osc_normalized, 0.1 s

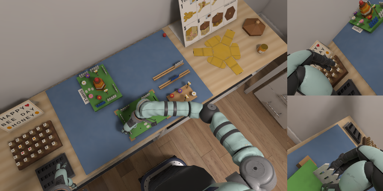R 486 58 46, 1 10 -99, -5 99 10, 17, tips 13 23 104, 20 52 105, 5 53 105. L 419 353 251, 0 0 -100, -100 0 0, 81, tips 13 10 103, 18 -89 104, 3 -89 105. Base. Camera 304 80 1098, 27 -17 -95, -52 -85 0

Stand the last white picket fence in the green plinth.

[0.001, 0.001, 0.113, 0.000, 0.000, 0.000, 0.63, 0.001, 0.011, -0.003, 0.000, 0.000, 0.000, 0.000, 0.000, 0.000, 0.000, 0.000, 0.000, 0.000, 0.000, 0.000, -1.00, 0.000, 0.000, 0.000, 0.000, 0.000, 0.000, 0.000, 0.000, 0.000, 0.000, 0.000, 0.000]
